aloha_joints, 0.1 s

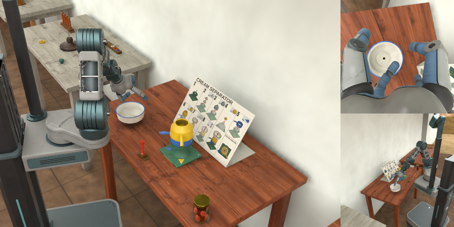R joints 44 -121 23 123 15 3 112, 368 311 163, 37 43 -82, 76 -65 0, 160, tips 0 -91 158, 52 0 158, 0 91 158, -6 0 143. Torso joints 553. Base. Camera 197 -1358 1216, 18 80 -58, 98 -22 0
[0.765, -2.113, 0.398, 2.140, 0.269, 0.050, 1.962, 1.00, 0.000, -0.091, 0.158, 0.052, 0.000, 0.158, 0.000, 0.091, 0.158, -0.006, 0.000, 0.143, 0.553, 0.000, 0.000, 0.000]

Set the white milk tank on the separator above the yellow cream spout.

[0.748, -2.100, 0.437, 2.161, 0.271, -0.010, 1.983, 1.00, 0.000, -0.091, 0.158, 0.052, 0.000, 0.158, 0.000, 0.091, 0.158, 0.006, 0.000, 0.135, 0.553, 0.000, 0.000, 0.000]
